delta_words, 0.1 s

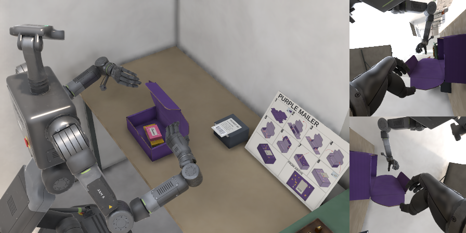R 17 1200 1228, 25 19 95, -81 -49 31, 47, tips 15 15 124, 21 78 125, 5 78 125, -12 78 122, -28 81 109. L -179 1202 1560, 96 19 -23, 11 49 87, 47, tips 15 -16 125, 21 -78 126, 4 -78 125, -12 -78 122, -27 -80 109. Base. Camera 2166, 0 67 74, 100 0 0

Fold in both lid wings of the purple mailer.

R right 17 down 12 tipnear 8 cw 1 tipright 13 open 1t500500500i500500500m500501500r500500500l500499500 L right 8 down 13 away 16 tipaway 15 ccw 1 tipleft 1 open 1t500500500i500499500m500500500r500500500l500500500 B500500500
